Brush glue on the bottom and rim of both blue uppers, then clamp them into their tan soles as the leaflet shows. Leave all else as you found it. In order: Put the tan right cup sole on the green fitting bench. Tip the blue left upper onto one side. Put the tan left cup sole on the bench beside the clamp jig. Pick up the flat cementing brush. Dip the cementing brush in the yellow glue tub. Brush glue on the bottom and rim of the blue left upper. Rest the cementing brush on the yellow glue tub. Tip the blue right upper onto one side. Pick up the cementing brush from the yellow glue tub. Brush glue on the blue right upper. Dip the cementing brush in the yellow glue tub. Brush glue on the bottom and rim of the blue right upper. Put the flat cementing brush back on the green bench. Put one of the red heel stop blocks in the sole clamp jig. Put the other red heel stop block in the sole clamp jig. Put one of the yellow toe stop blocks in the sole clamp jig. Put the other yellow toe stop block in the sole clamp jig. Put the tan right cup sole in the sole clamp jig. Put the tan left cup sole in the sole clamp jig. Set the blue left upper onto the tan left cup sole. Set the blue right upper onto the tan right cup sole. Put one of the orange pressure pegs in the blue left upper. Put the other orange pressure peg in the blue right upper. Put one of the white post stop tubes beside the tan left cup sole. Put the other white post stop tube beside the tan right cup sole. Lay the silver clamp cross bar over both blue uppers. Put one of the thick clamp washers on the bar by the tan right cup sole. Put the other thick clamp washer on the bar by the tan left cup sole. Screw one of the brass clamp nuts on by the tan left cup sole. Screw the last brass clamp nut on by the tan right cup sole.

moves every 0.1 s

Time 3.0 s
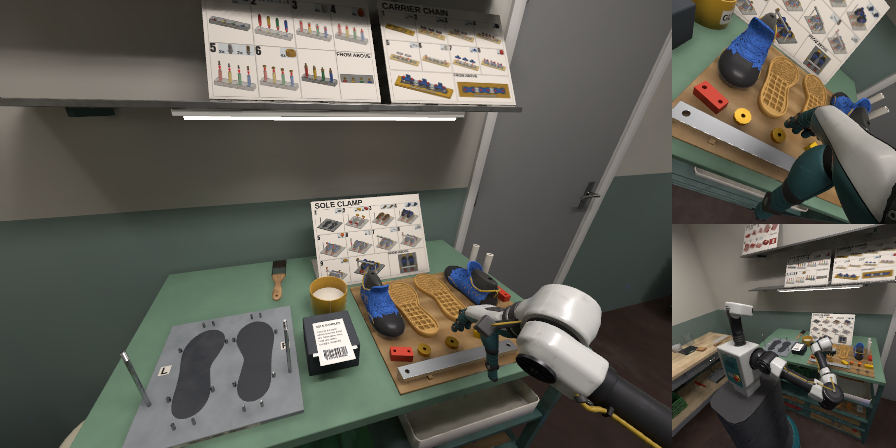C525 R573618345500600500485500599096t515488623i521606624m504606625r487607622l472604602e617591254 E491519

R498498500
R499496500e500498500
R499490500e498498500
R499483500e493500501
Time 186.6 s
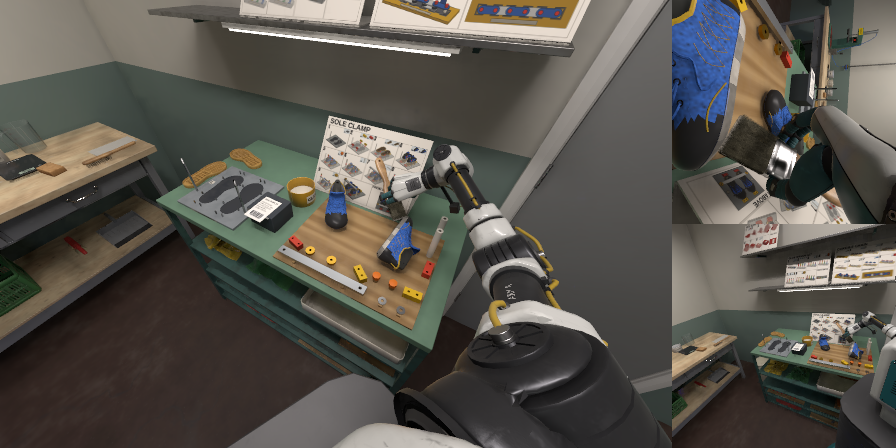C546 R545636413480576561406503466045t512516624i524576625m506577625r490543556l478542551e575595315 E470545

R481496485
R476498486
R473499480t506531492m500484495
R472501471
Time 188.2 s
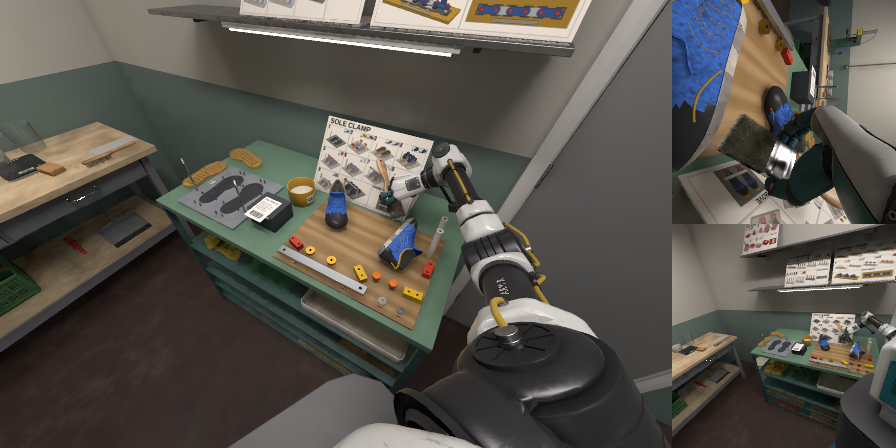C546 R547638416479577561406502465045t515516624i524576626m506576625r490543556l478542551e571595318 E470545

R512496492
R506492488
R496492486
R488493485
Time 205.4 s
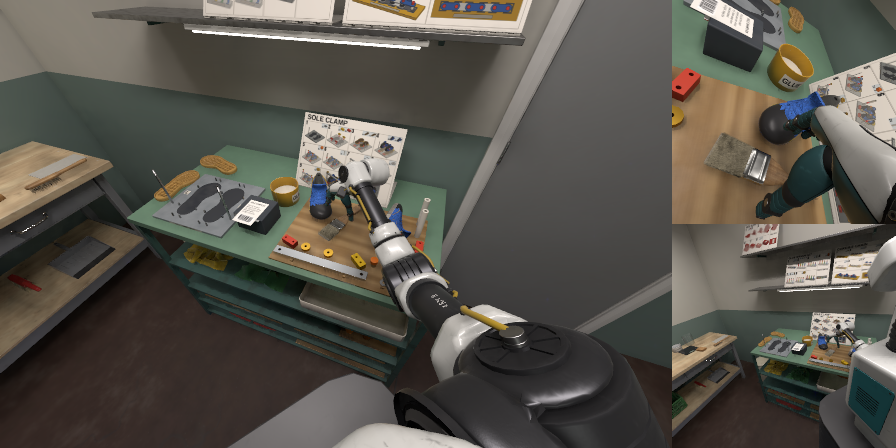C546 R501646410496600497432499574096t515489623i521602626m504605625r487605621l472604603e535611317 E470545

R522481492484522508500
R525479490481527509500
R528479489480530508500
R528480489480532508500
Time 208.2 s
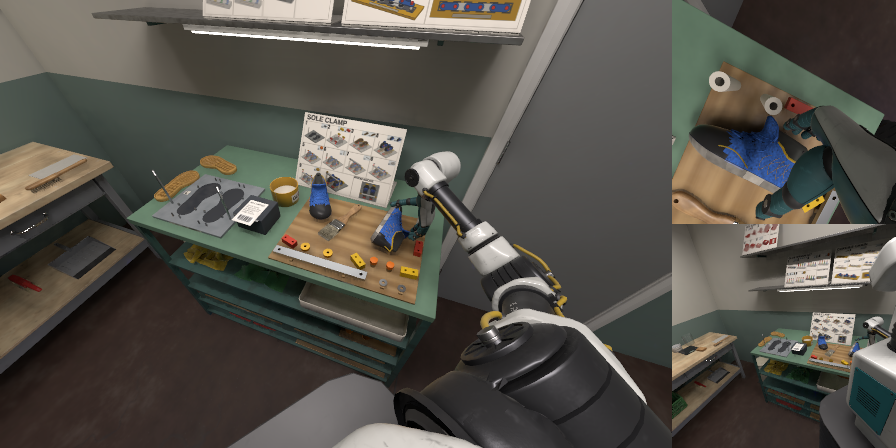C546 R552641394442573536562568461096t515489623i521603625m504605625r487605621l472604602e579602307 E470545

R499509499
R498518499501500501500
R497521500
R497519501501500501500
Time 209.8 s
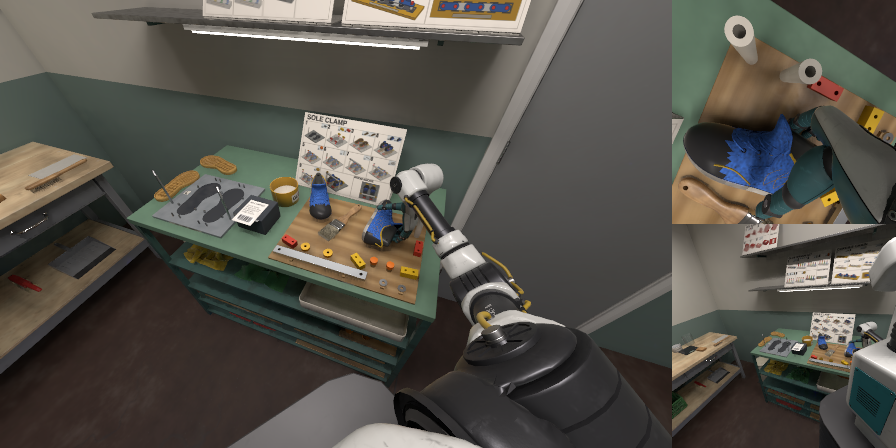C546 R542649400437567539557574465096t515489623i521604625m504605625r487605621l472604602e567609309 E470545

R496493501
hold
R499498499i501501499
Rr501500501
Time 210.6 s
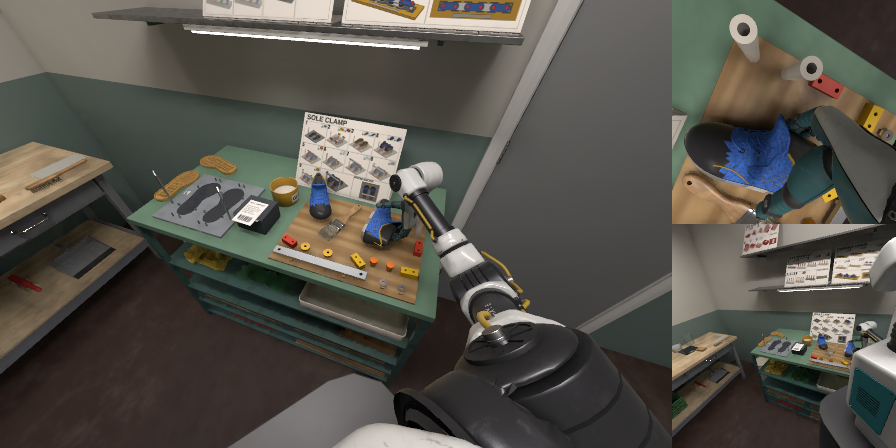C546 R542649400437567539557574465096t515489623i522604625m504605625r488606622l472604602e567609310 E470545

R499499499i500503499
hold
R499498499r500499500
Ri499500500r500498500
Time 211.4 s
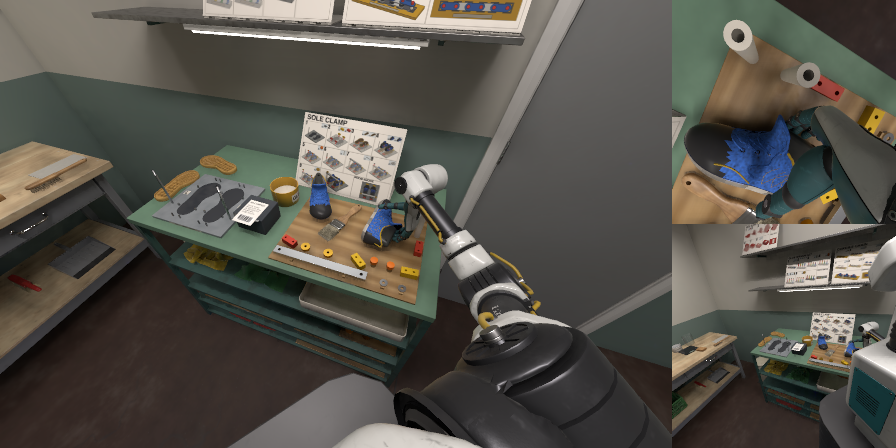C546 R544649399434564540555577467096t515489623i521604624m504606625r487605622l472604602e571608308 E470545

R514499488504498506500
R510499491503498505500
R504498495r500501500
hold
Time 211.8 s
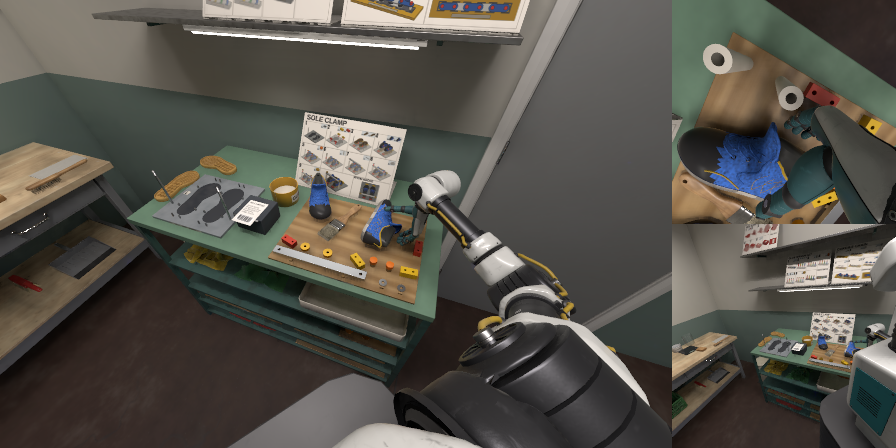C546 R547649397430559540551581471096t515489623i521604624m504605625r487605622l472604602e581603304 E470545

hold
hold
hold
hold
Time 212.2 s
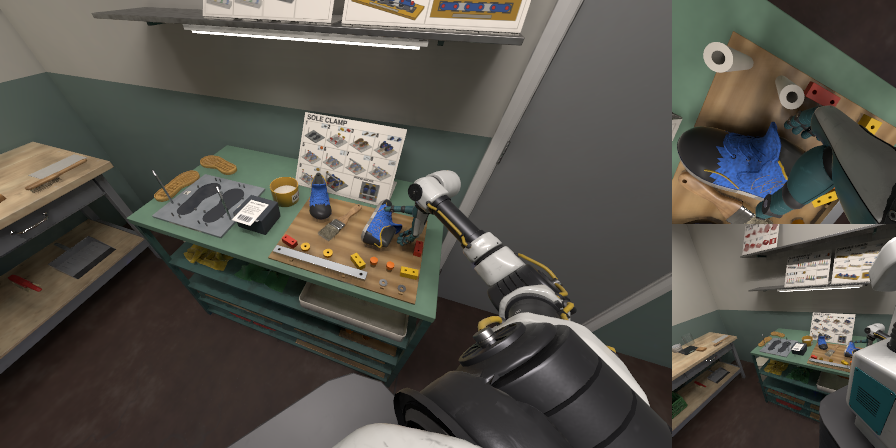C546 R547649396430559540551581471096t515489623i521604624m504605625r487606622l472604602e582603304 E470545

hold
R501504498501500502500t500513501i500489501m500491500r500492500l500495503
R502511497503500504500t500517501i500484501m500487500r500488500l500492504
R503514496503500505500t500515501m500488500r500488500
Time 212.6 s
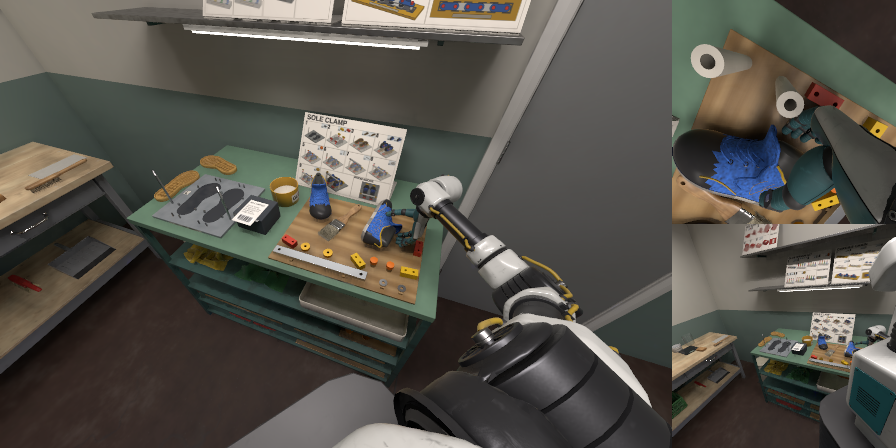C546 R548652396428555541548583473076t515502624i521591625m504595625r488596622l472598606e583603302 E470545

R501512496503500505500t500506500i500495500m500488500r500488500l501492503
R496508500503500504500t500504500i500496500m500495500r500495500l501491503
R491504504502500503500m500495500r500495500
R488501506t500507500m500501500
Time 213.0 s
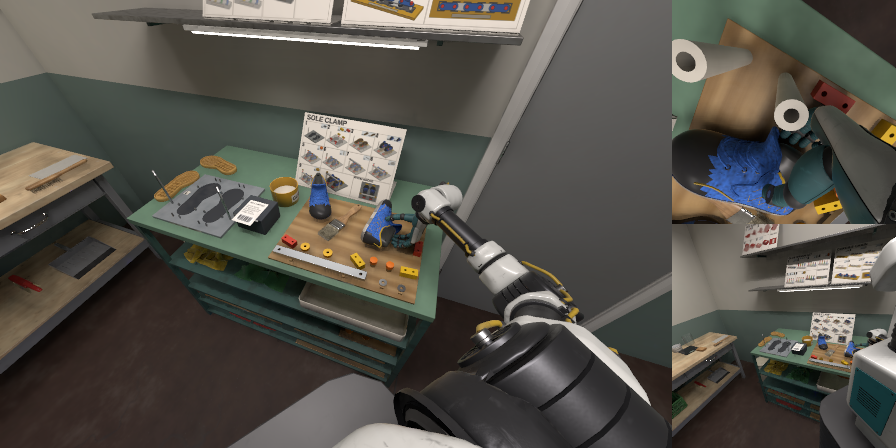C546 R546655397425550543543587475064t515508624i521586625m504586625r488588622l473588609e583604301 E470545

R487500506t500512500i500495500m500499500
R486500506t500499500i500499500
R487499506t500496500
R491499504t500494500
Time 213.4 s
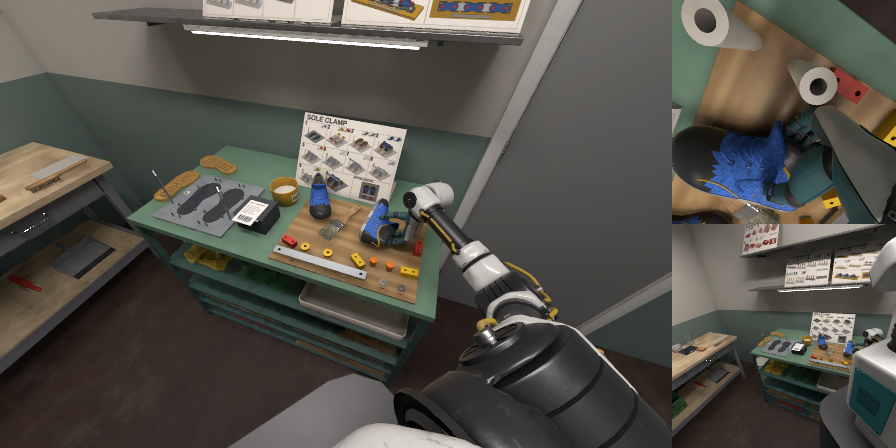C546 R541656399425550543543587475061t515510624i521585625m504585625r488587622l473588609e577608303 E470545

hold
Rt500499500m500500501
Ri501501500
hold
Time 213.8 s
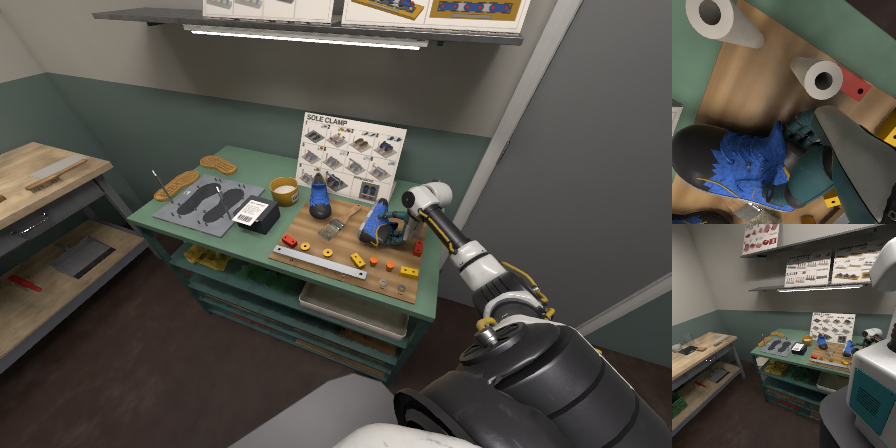C546 R541656400425550543543587475062t515508624i521585625m504585626r488587622l473588609e576609304 E470545

Rt500505500i500495500r500495500l500495500
hold
Rt500505500i500495500r500499500l500496500
Rt500504500i500495500r500502500l500495500
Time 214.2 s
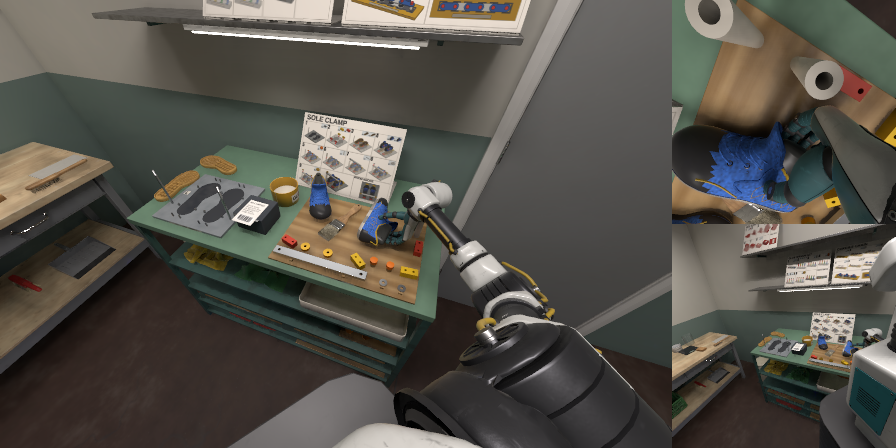C546 R541656400425550543543587475056t515512624i521582625m504584626r488584622l473583609e576609304 E470545

Rt500504500i500495500
Rt500499500l499500500
R497498499500499500500t500503500i500499500m500498499l499500500
R495497498500497500500t500508499i500497500m500497499r500499500
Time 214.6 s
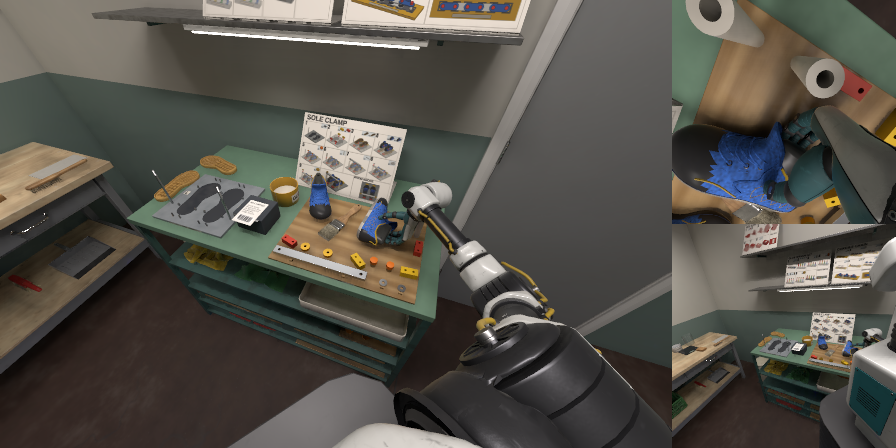C546 R540656399424550542544587475055t515513625i521581625m504583625r488586622l472581609e576609304 E470545

R493497497500494500500t500509499l500499500
R492497496500492500500t500509499i500494500m500497500
R491498495501491500500t500509499i500492499m500496500r500499500
R491498495501490500500t499510499i500491499l500499500
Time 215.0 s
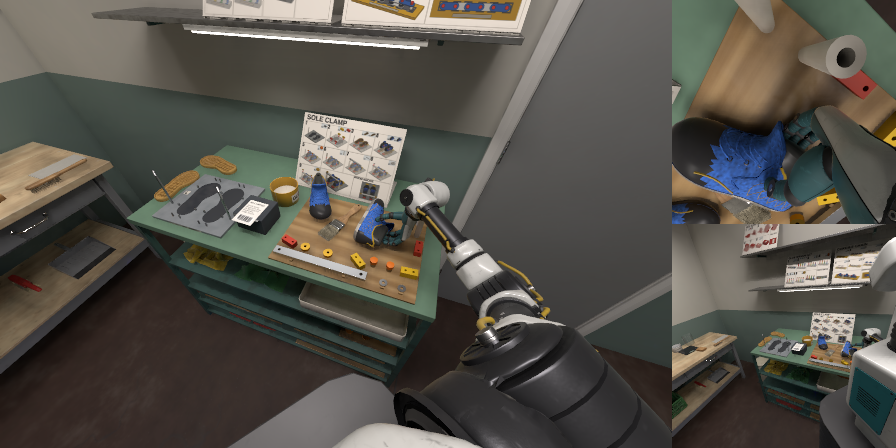C546 R537655398420550533546587481051t516515624i521581626m504582625r488584622l472580609e574609304 E470545

R491498495500491500500m500496499r500499500
R491498496500492500500t498506500i500494500m500498500
R493498496500494500500m500499500r500499500
hold
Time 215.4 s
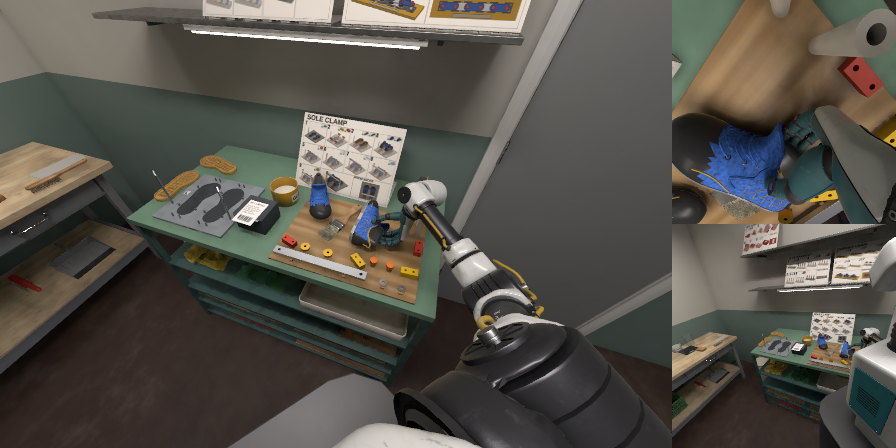C546 R534655396417549525547587485048t516517625i521579626m504580625r488584622l472580609e572610305 E470545

R499498498500499499500t498506499i500494499m500498500l500499500
hold
hold
R499499499t499504500
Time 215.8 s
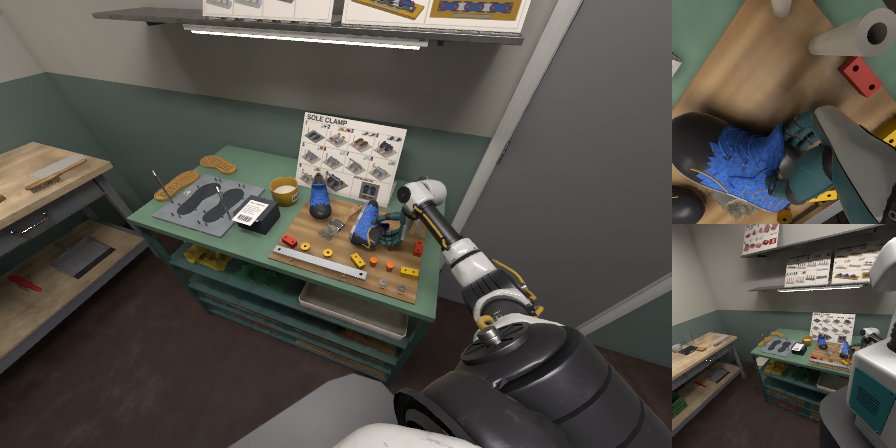C546 R534655396417550525548587486046t515518624i521578625m504579625r488583622l472579609e572610306 E470545

Rt500501500i500499500
R499498499t500499500i500502500m500502500r500501500l500501500
Rt500497500i500504500m500504500r500504500l500504500
Rt500495500i500506500m500506500r500506500l500505500
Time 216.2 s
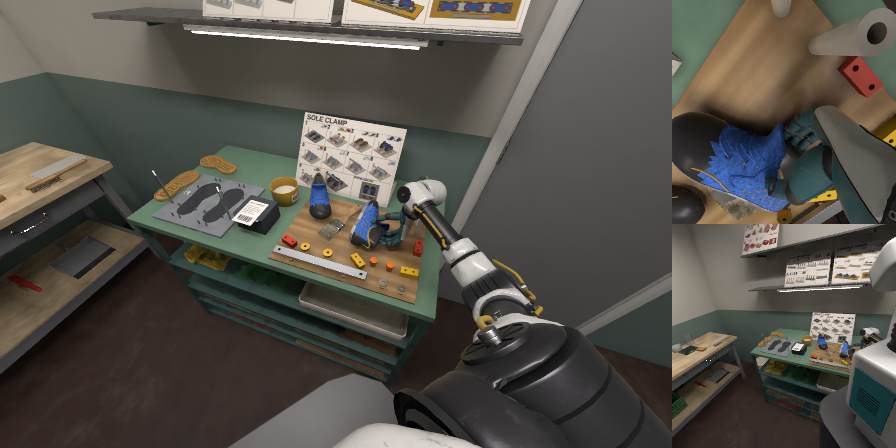C546 R534655396417550525548587486051t515516624i521582625m504582625r488586622l472581609e572610306 E470545

Rt500488500i500509500m500507500r500506500l501507500
Rt500489500i500508500r500501500
Rt500494500i500503500
hold
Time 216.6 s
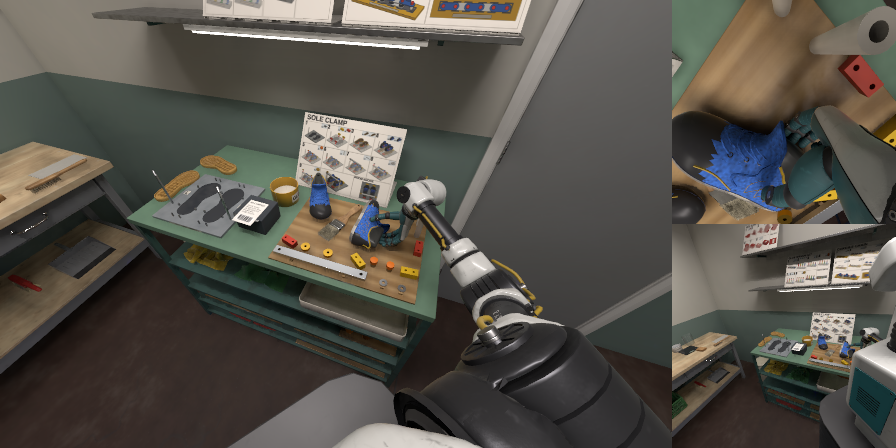C546 R534655396417550525548587486068t515505624i521589625m504587625r488588622l473587609e572610306 E470545

Ri500498500
hold
hold
R501498498
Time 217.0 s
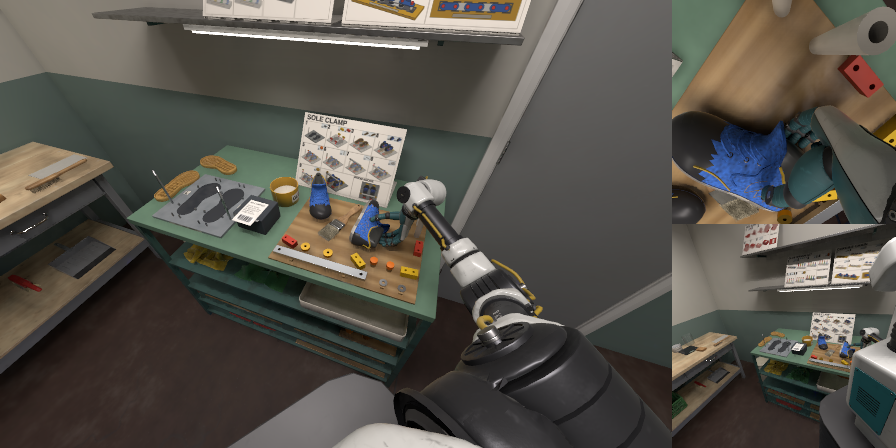C546 R534655396417550525548587486067t515506624i521588625m504587625r488588622l473587609e572610306 E470545

R507498496500499500500
R514498494
R520496492
R521494492500500499500
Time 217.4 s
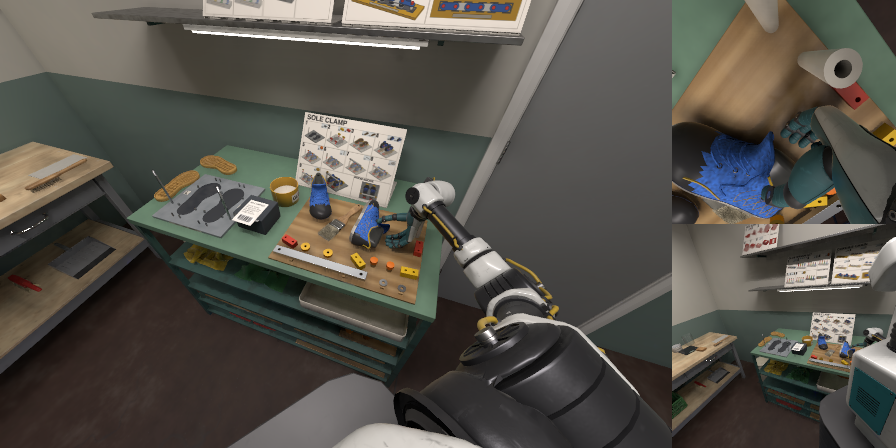C546 R540655394417550524548586486067t515506624i521588625m504588625r488588622l473587609e577607304 E470545

R518486494499500494500
R513478496497499488500
R507476498496500486500
R502480499496500488500
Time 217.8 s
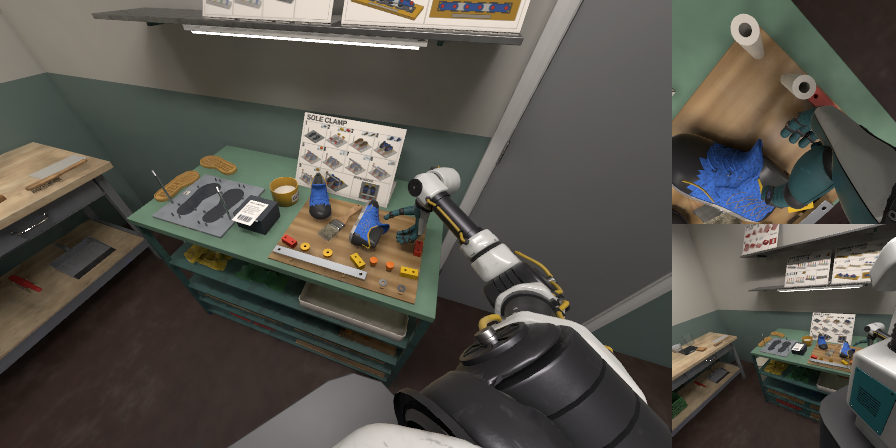C546 R546648393426563522561577483067t515506624i521588625m504588625r488588622l473587609e580603305 E470545

R499488499498500493500
R499494500
hold
R500498499500500500500
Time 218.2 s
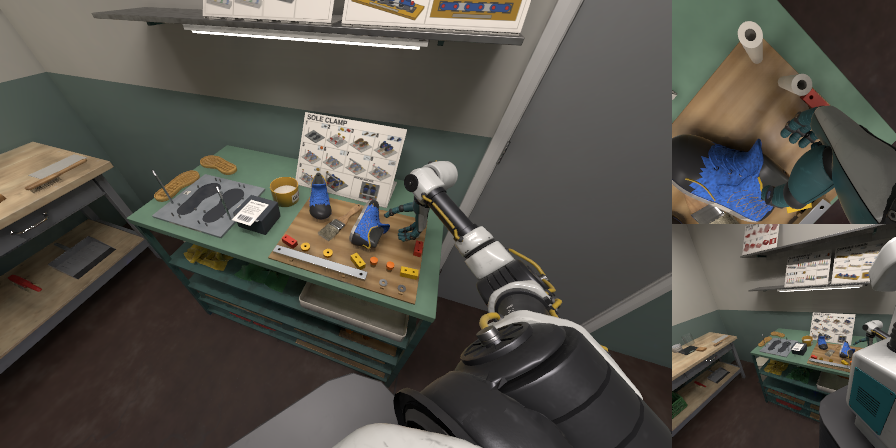C546 R546646393428567521564575482067t515506624i521588625m504588625r488588622l473587609e578604307 E470545

hold
R499495499
R498489499
R499484499
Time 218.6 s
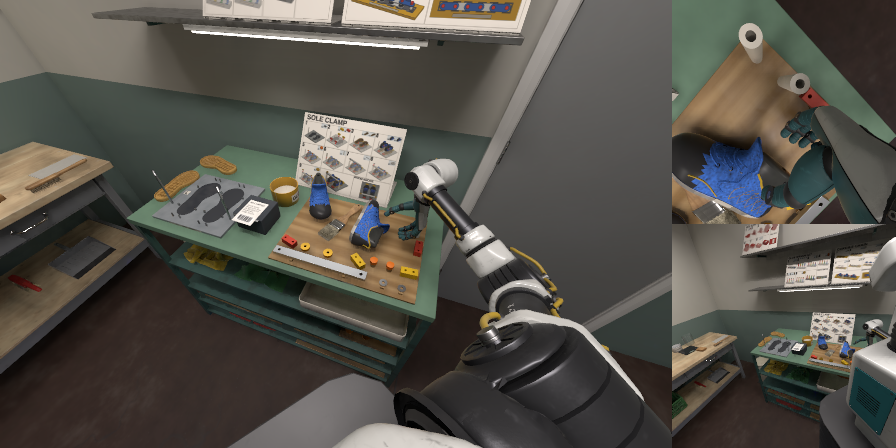C546 R546644393428567521564575482067t515506624i521588625m504588625r488588622l473587609e578603307 E470545

R500483499
R500487498
hold
hold
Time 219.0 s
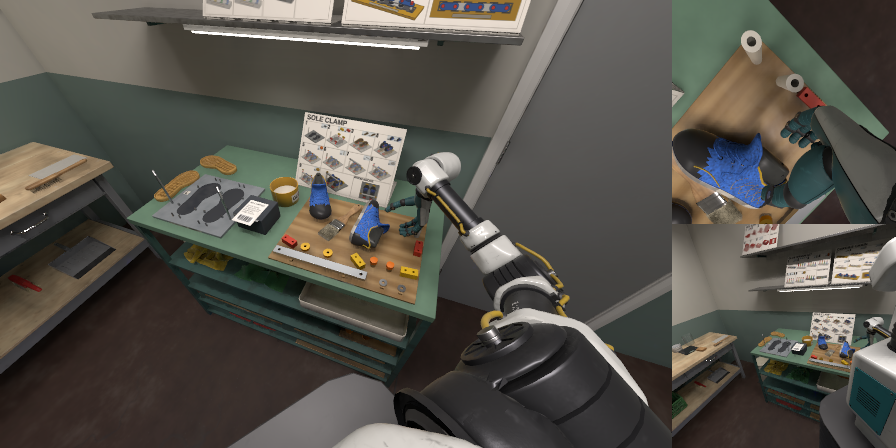C546 R546640393428567521564575482067t515506624i521588625m504588625r488588622l473587609e580601308 E470545

hold
hold
hold
Rt500498500i501503500m500501500r500499500
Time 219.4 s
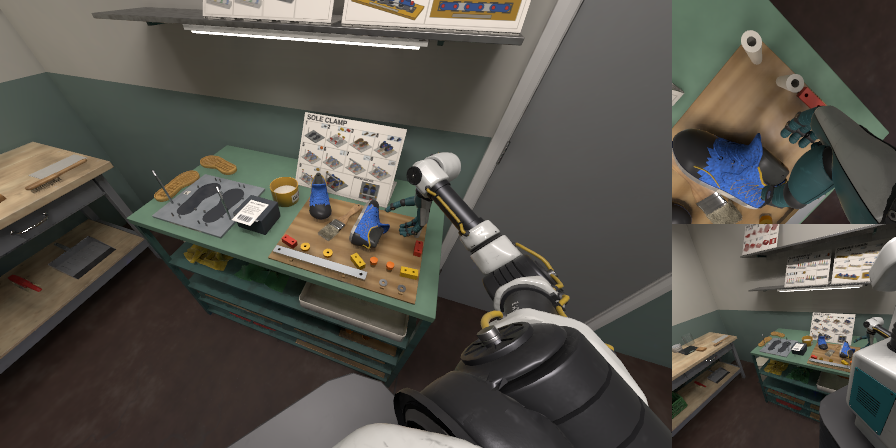C546 R546640393428567521564575482067t515506624i521588625m504588625r488588622l473587609e580601307 E470545

Rt500493501i501508501m501506501r500484496l500495501
Rt500487500i502514500m502512501r501460479l503471498
Rt500485499i502514499m502516500r502457459l506452477
Rt500489498i502509498m502513499r502471451l505459455
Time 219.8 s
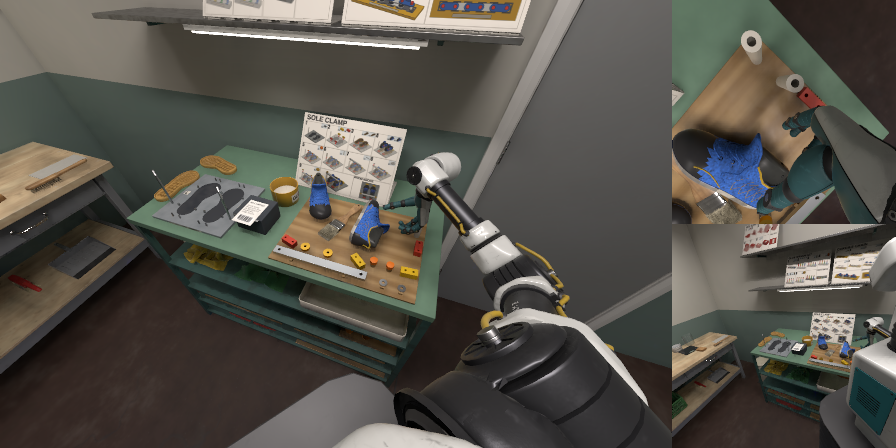C546 R546640393428567521564575482096t515491624i523604625m506602626r489544591l478546597e580601307 E470545

Rm501507499l502481458
Rl500500474
Rr500500496
R499497500500499500500t500505501i500495500m500494500l500501496
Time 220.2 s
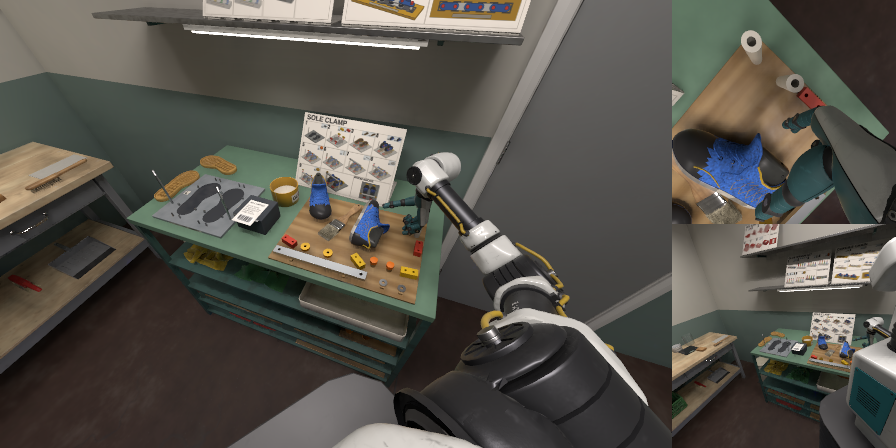C546 R546640393428567521564575482096t515488623i524603625m507606625r490540567l478539561e580601307 E470545

R496495501502495500500t500516501i500489500m500488500
R493493503504490499500t500516501m500488500
R488490506507483499500t500512500m500488500l501500499
R484487508509477499500m500495500
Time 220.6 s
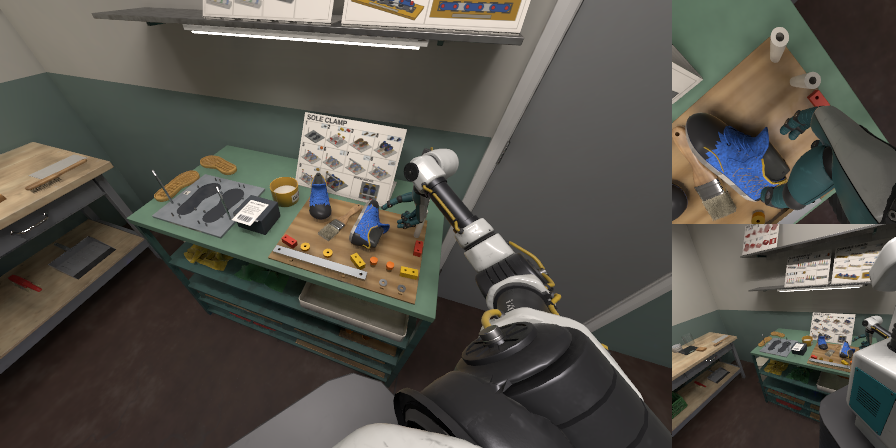C546 R542637395426566512566575499072t515505624i523592625m506591625r490540566l479539560e577602309 E470545

R480486511512472498500i500496500m500495500
R476487514514468498500t500504500i500497500m500499500r500500499
R471490517515466498500t500509500i500496500m500497499r500500497l500500498
R467493518516465497500t500499500m500499500r500501500l500501500
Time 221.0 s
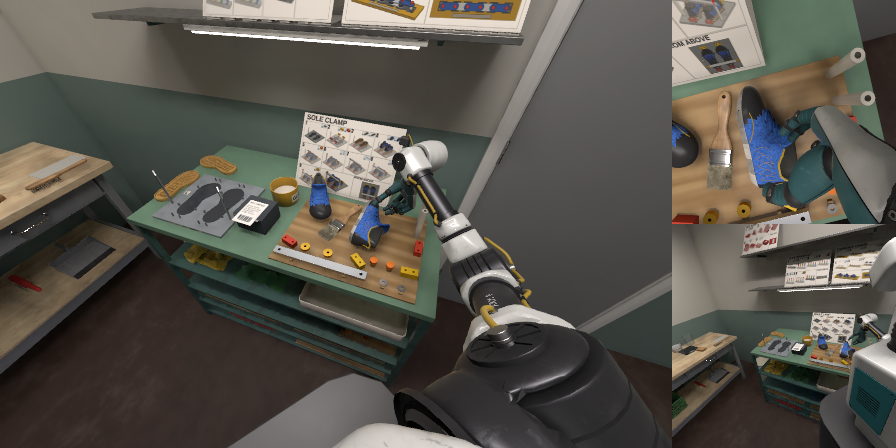C546 R532633400427568490558569543062t515511624i523588625m506588625r490540565l479539559e567604314 E470545

R465496517517465496500t500497500r500500501l500500501
R464499515517465495500l500500501
R466501512518466494500
R468503510519467494500
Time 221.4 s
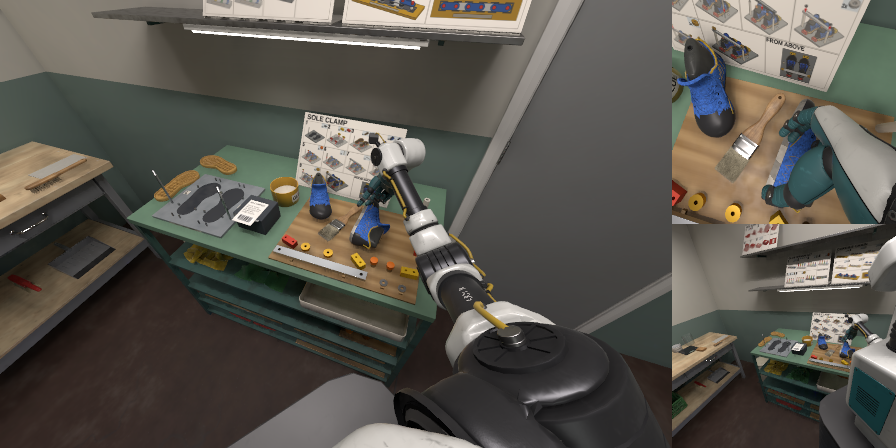C546 R519634406442577474531550581066t515506624i523587625m506588625r490540566l478539560e551606319 E470545

R471504507519467493500
R474504505519467493500
R477505503519468492500
R480507502519468492500
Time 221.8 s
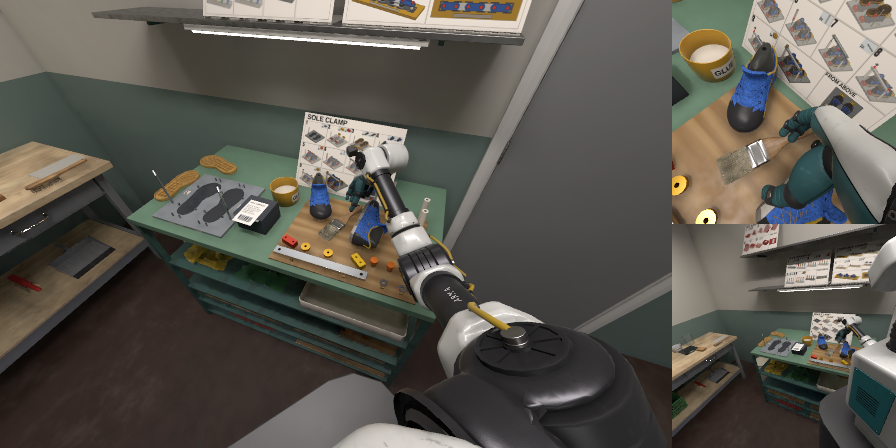C546 R509637409463589474491525597066t515506624i523587625m506588625r490540566l478539560e543608320 E470545

R481507501518467491500
R482507500518467490500
R483508499517468490500
R484509499516469490500
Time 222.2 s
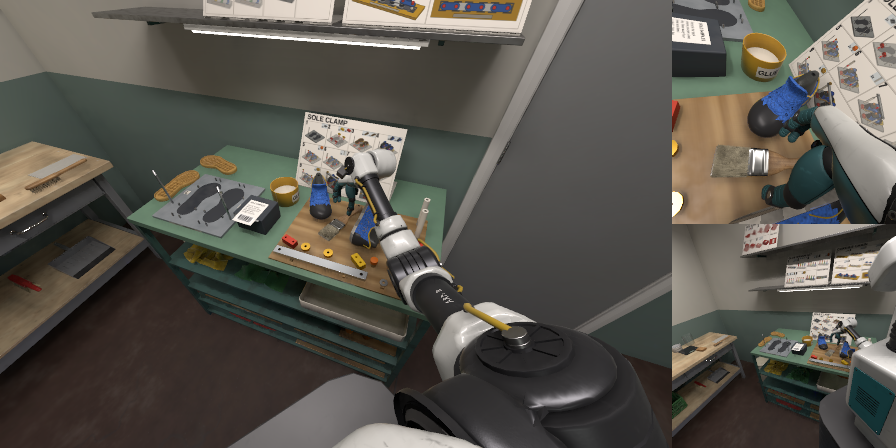C546 R503642410487598485449506586066t515506624i523587625m506588625r490540566l478539560e537609320 E470545

R486507499514472491500
R488506499512477493500
R491504498509483495500
R494502498506488496500
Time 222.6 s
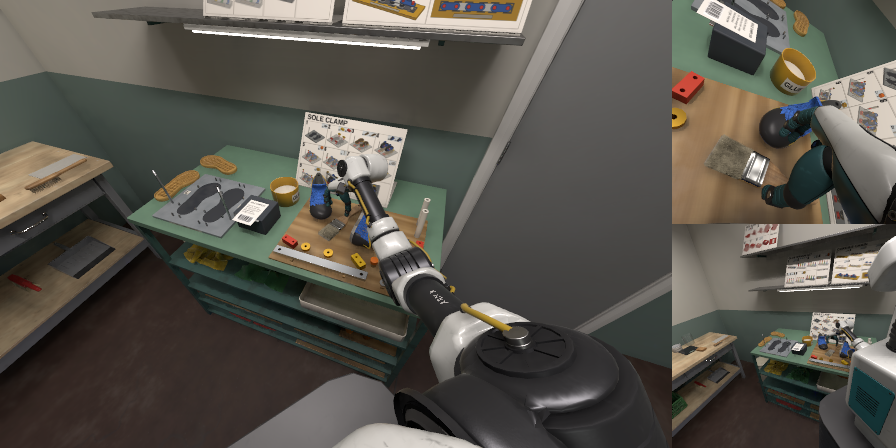C546 R499645410499600499426500567066t515506624i523587625m506588625r490540566l478539560e533609319 E470545

R497500499503494498500
hold
hold
R500497498500500500500
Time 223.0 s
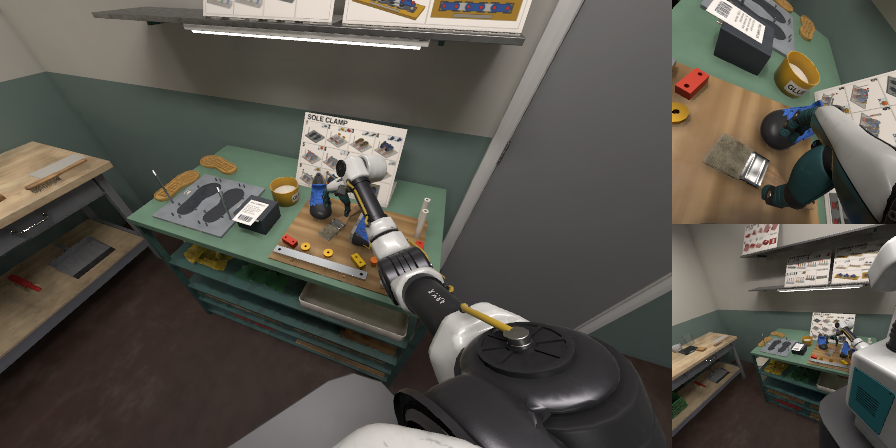C546 R499645411500600500424500564066t515506624i523587625m506588625r490540566l478539560e532609319 E470545

hold
hold
hold
hold
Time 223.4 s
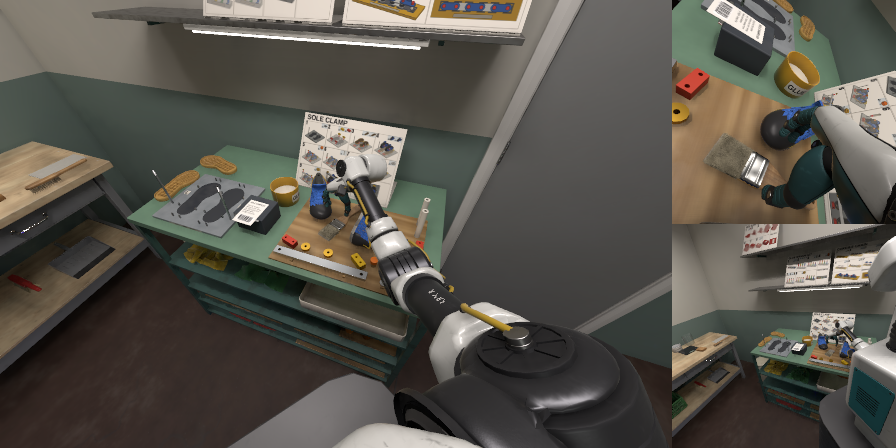C546 R499645411500600500423500564066t515506624i523587625m506588625r490540566l478539560e533609319 E470545

hold
hold
R500511497
R500524496
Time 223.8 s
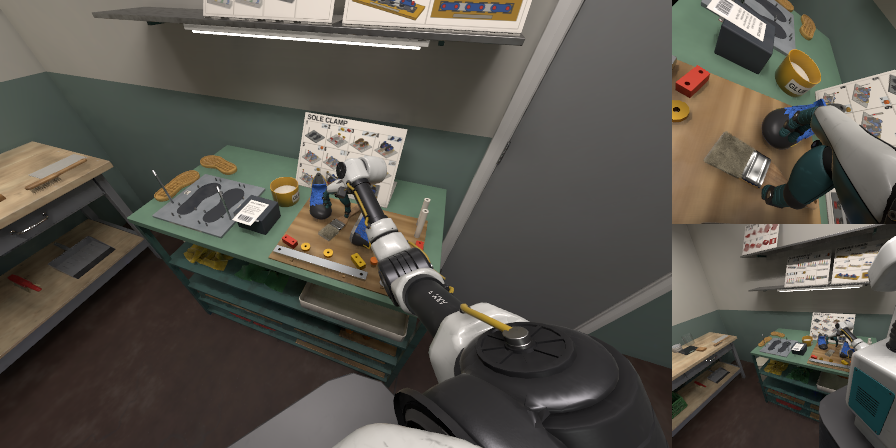C546 R499648410500600500423500564066t515506624i523587625m506588625r490540566l478539560e533609319 E470545

R500531495
R500530497
R500527498
R500522498
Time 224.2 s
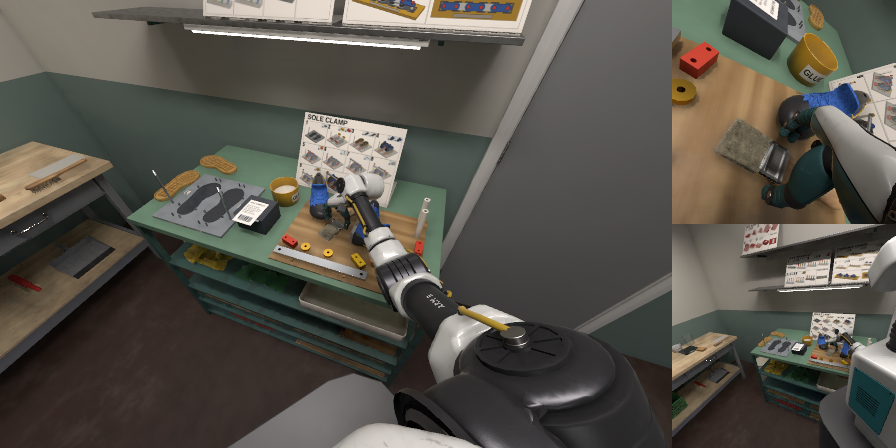C546 R499660410500600500423500564066t515506624i523587625m507586625r490540566l478539560e531611317 E470545

R500512498
hold
hold
hold
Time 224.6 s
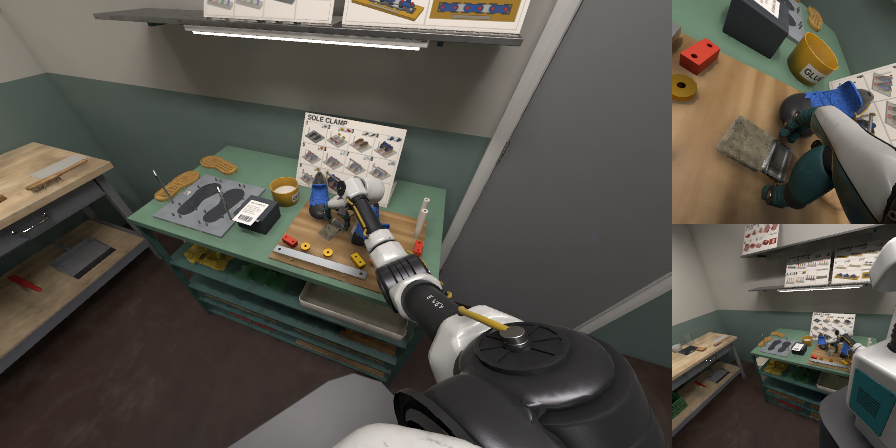C546 R499662411499600502423498564066t515506624i523587625m507586625r490540566l478539560e532612318 E470545

Rm499502500
R500507498
R500509498497499498500m499503501
R499499500500500500500
